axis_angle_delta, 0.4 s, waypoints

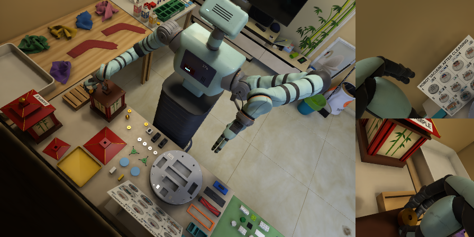R 370 -474 193, 1 2 -100, 63 -77 -1, 17, tips 11 24 104, 20 54 106, 5 53 104. L 364 293 641, 1 0 -100, -100 -1 -1, 81, tips 13 10 103, 18 -89 104, 3 -90 105. Base. Camera 816 235 1320, -51 -15 -85, -59 77 22

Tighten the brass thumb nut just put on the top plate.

right position: 0.1 0.0 0.0; rotation: -0.09 0.02 -1.00 7.8; gripper: 0.2; thumb: 0.5 1.3 -0.4; index: -0.1 -0.8 -0.2; middle: 0.0 -0.4 -0.1
left position: 0.0 0.0 0.0; rotation: -0.01 0.82 -0.58 0.6
base: 0.0 0.1 0.0
